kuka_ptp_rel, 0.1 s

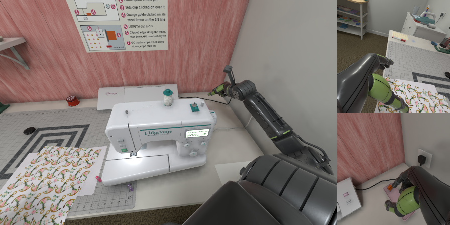R joints -18 57 38 106 38 -60 87, 450 -602 201, 71 19 -68, 25 -97 0, 20, tips 15 22 124, 15 72 125, 7 43 74, -10 40 66, -21 39 60. L joints 7 13 8 129 -14 -82 88, 492 362 164, 77 -14 -62, -19 -98 -1, 96, tips 15 12 123, 21 -106 124, 4 -106 125, -13 -107 122, -28 -104 102. Torso joints 370. Base. Head -35 42. Camera 88 -50 596, 61 -43 -66, -58 -82 0

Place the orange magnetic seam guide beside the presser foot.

R: PTP_REL {A1 2.84, A2 -0.90, A3 -3.94, A4 -3.26, A5 -3.48, A6 2.22, A7 2.02}
R: GRIP(20.6)
